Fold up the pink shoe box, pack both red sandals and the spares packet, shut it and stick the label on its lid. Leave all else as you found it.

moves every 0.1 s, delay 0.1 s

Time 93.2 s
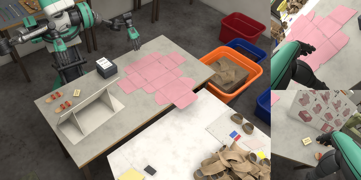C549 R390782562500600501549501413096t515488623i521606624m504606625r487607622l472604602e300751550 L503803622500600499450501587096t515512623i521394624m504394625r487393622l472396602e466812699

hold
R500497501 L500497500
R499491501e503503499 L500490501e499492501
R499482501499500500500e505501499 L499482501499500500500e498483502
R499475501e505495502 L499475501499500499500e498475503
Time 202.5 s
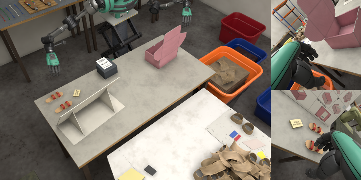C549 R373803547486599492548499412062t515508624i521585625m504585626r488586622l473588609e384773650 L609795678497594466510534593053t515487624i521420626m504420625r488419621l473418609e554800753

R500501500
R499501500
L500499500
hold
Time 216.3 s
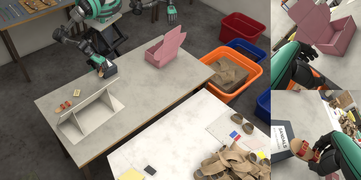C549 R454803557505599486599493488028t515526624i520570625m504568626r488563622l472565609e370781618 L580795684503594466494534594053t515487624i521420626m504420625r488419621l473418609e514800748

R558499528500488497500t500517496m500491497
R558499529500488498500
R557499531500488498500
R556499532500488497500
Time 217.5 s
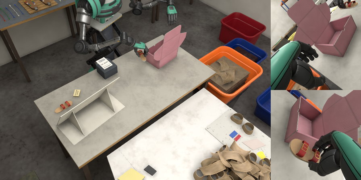C549 R524802597518598492591486540028t514526624i520569625m503568625r488563622l472565609e416787592 L580795684503594466494534594053t515487624i521420626m504420625r488419621l473418609e514800748

R556499535501487497500
R556499535501487497500
R556499535500487498500
R556498536500487498500
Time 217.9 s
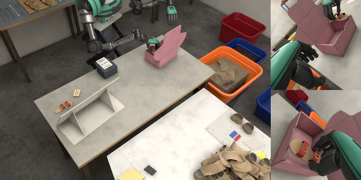C549 R550802613522597497580483557028t514526624i520569625m503568625r488563622l472565609e445786598 L580795684503594466494534594053t515487624i521420626m504420625r488419621l473418609e514800748

R555498537500488497500e553480516
R551499534500489497500e548476515
R533499520500493498500
R513499508
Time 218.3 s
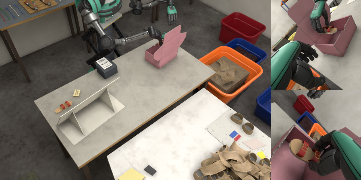C549 R571802627524597500569482570028t514526624i520569625m503568625r488563622l472565609e464778604 L581795684503594466494534594053t515487624i521420626m504420625r488419621l473418609e514800748

hold
hold
R500500499500500499500
hold
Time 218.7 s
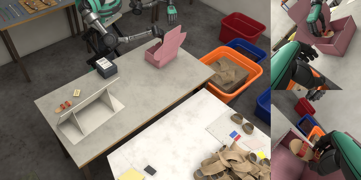C549 R572802628525597501569482570028t514526624i520569625m503568625r488563622l472565609e464778604 L580795684503594466494534594053t515487624i521420626m504420625r488419621l473418609e514800748

R499509500
R495526502
R494538502
R496540502
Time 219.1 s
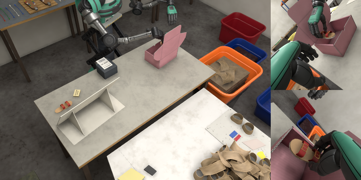C549 R572806628526597501568481571028t514526624i520569625m503568625r488563622l472565609e463780605 L581795684503594466494534594053t515487624i521420626m504420625r488419621l473418609e514800748

R498537501
R499537501
R500531500
R500523500
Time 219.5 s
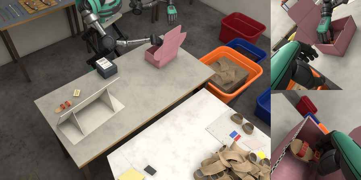C549 R571822628526597501568481570028t514526624i520569625m503568625r488563622l472565609e461784608 L581795684503594466494534594053t515487624i521420626m504420625r488419621l473418609e514800748

R499513500
hold
Rt502517496i500490498m501490496
hold
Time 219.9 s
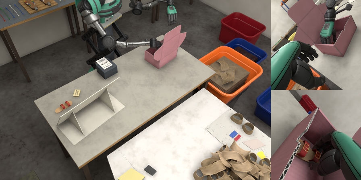C549 R571829628526597501568481570028t514526624i520569625m503568626r488563622l472565609e460786610 L580795684503594466494534594053t515487624i521420626m504420625r488419621l473418609e514800748

hold
Rt501508498i500495499m500495498
Rt499500500i499500500m499500500
Rt500499500i500501500m500501500r500501500l500501500
Rt500499500i500502500m500502500r500502500l500502500
Rt500498500i500502500m500503500r500503500l500503500
Rt500498500i500502500m500503500r500504500l500504500
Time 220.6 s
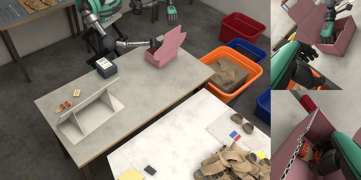C549 R571829628526597501568481570033t513524624i521572625m503570626r488564622l472566609e460786610 L580795684503594466494534594053t515487624i521420626m504420625r488419621l473418609e514800748

Rt501492500i500506500m500508500r500511500l500511500
Rt502492500i500507500m501506500r500511500l500511500
Rt502493500i500505500r500509500l500509500
Ri501500500
